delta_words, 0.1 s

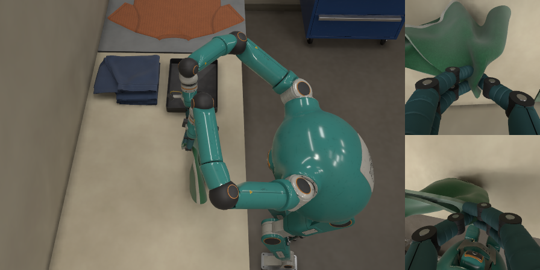R -44 1383 1053, 3 95 -32, -2 32 95, 0, tips 0 -7 144, 12 -4 143, -12 7 146. L -52 1342 919, -22 97 -2, -10 -4 -99, 2, tips 0 12 147, 12 -7 147, -12 -8 147. Base. Camera 1651, 0 81 58, 100 0 0

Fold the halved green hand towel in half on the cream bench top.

R left 6 down 1 near 2 tipnear 5 cw 1 tipleft 2t500511495i500496498m500490495 L left 5 up 8 tipnear 4 cw 2 tipleft 6 close 2t500481491i500512495m500512495
